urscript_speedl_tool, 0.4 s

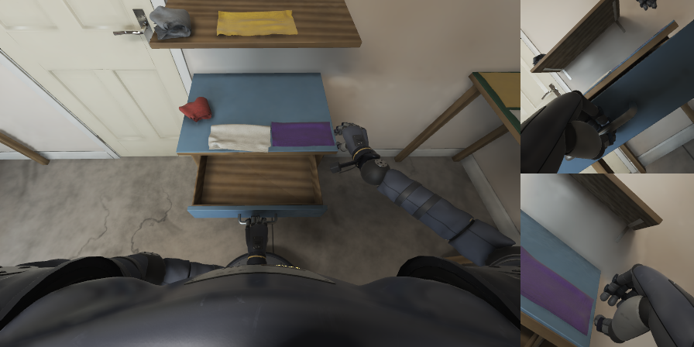R 285 590 460, -5 82 57, -8 -57 82, 22, tips 15 29 124, 21 65 125, 4 65 125, -13 66 121, -28 68 109. L 5 766 198, 0 75 66, -3 66 -75, 0, tips 15 -44 123, 20 -53 125, 2 -47 124, -12 -54 121, -29 -58 109. Base. Head 0 62. Camera 1478, 0 88 47, 100 0 0

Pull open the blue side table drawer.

speedl(in_tool([0.000, 0.000, 0.000, 0.00, 0.00, 0.00]), a=5) # right
rq_move(198) # right
set_thumb([0.000, 0.000, 0.000]) # right
set_index([0.000, 0.000, 0.000]) # right
set_middle([0.000, 0.000, 0.000]) # right
set_ring([0.000, 0.000, 0.000]) # right
set_little([0.000, 0.000, 0.000]) # right
speedl(in_tool([0.002, 0.046, -0.041, 0.00, 0.00, 0.00]), a=5) # left
rq_move(254) # left
set_thumb([0.000, 0.000, 0.000]) # left
set_index([0.001, 0.003, -0.001]) # left
set_middle([0.000, 0.000, 0.000]) # left
set_ring([0.000, 0.000, 0.000]) # left
set_little([0.000, 0.000, 0.000]) # left
set_base([0.000, 0.000, 0.000])
set_head([0.00, 0.00])
